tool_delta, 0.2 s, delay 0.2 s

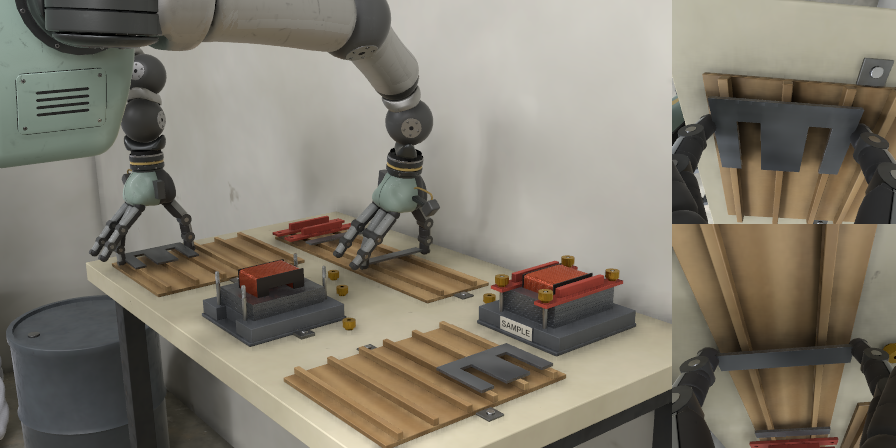R 87 445 1417, -10 98 14, -83 0 -56, 113, tips 0 -67 146, 23 101 130, 0 64 148, -23 102 129. L -341 449 1493, 1 100 -4, 82 1 57, 113, tips 0 66 146, 23 -103 128, 0 -64 148, -23 -103 129. Base. Camera 470, -1 27 96, 100 3 0

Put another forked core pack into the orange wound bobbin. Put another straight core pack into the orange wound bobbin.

R507527427500500500485t500540501i500501499m500440493r500500500 L473502457500499500485t500459500i500500500m500561493r500500500 B500500500
